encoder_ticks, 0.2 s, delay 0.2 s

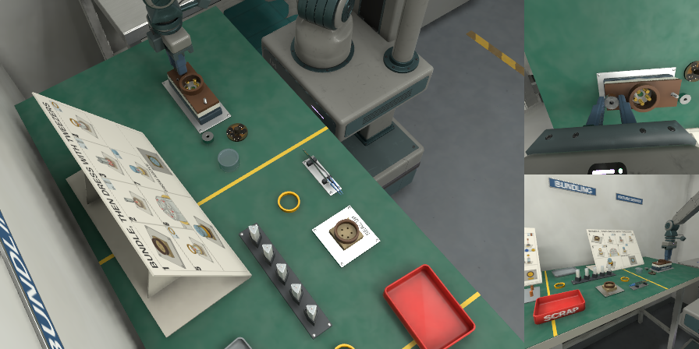R joints -26 7 -36 121 5 54 166, 434 -56 71, 0 0 -100, -1 100 0, 25. Torso joints 346. Camera 697 758 980, -25 -44 -86, -83 56 -5
1756,2123,1634,3424,2101,2660,3937,25,346

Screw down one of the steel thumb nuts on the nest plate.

1757,2122,1635,3425,2101,2660,3927,40,346
